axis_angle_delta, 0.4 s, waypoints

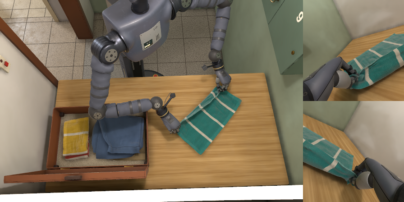R 480 -121 54, 26 6 -96, 97 2 26, 0, tips 15 42 124, 21 53 126, 4 49 126, -13 47 122, -27 49 109. L 475 245 53, 25 -24 -94, -97 -1 -25, 0, tips 16 -41 124, 23 -54 127, 7 -51 125, -12 -47 122, -27 -49 109. Base. Camera 662 -431 1402, -28 21 -94, 65 76 -2

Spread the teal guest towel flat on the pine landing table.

right position: -2.5 -0.1 -2.3; rotation: -0.19 0.98 -0.01 1.5; thumb: 0.6 4.3 -2.8; index: -0.3 -2.7 -1.4; middle: 0.2 -1.5 -0.9; little: 0.0 0.0 0.0
left position: -2.5 0.1 -2.2; rotation: 0.07 1.00 -0.01 1.4; thumb: 0.6 -4.4 -2.8; index: -0.5 2.9 -1.6; middle: -0.2 1.2 -0.7; ring: 0.0 0.0 0.0; little: 0.0 -0.1 0.0
base: 0.0 0.0 0.0
